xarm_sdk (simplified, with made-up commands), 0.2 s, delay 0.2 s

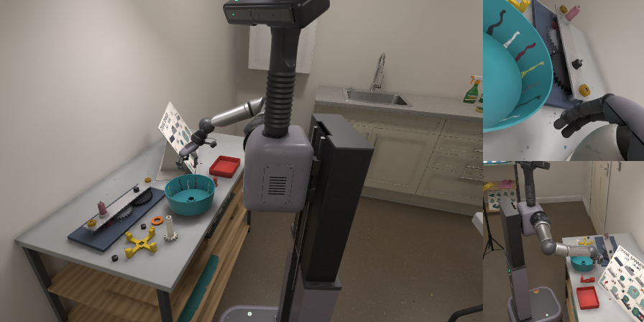R 365 -391 105, -1 -1 -100, 89 45 -2, 42, tips 12 12 104, 20 66 106, 6 67 105, -8 34 55. Base. Camera 136 623 688, 0 -88 -47, -100 -1 3
arm.set_servo_cartesian([364.5, -390.8, 104.9, -179.1, 0.3, 116.6])
arm.set_gripper_position(439)
arm.move_thumb(12.4, 12.1, 104.5)
arm.move_index(19.6, 66.1, 105.6)
arm.move_middle(5.5, 66.6, 104.9)
arm.move_ring(-8.5, 33.8, 55.4)
base.move(0.0, 0.0, 0.0)

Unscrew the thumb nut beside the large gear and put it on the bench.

arm.set_servo_cartesian([421.6, -369.9, 106.1, -179.4, 0.2, 95.6])
arm.move_thumb(12.5, 11.7, 104.5)
arm.move_index(19.3, 66.0, 105.8)
arm.move_middle(5.5, 66.7, 104.9)
arm.move_ring(-8.5, 33.8, 54.8)
base.move(0.0, -0.1, 0.0)
